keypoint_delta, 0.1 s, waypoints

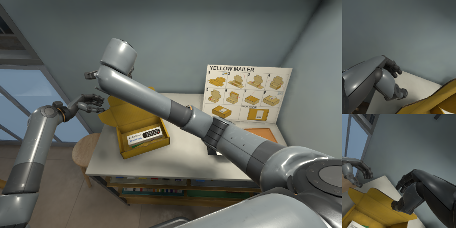R -187 382 465, -4 99 10, -33 -10 94, 34, tips 17 22 123, 26 72 124, 6 72 124, -15 73 121. L -326 507 479, 82 49 29, 33 0 -94, 44, tips 17 -17 124, 26 -77 125, 6 -77 125, -15 -77 121. Base. Head -17 50. Camera 692, 0 77 64, 100 0 0

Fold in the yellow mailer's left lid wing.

R501505499498499507501499498t500500500i500500500m500499500r500500500 L500499499499501506501500497t500500500i500500500m500500500r500500500 B500500499 E505499
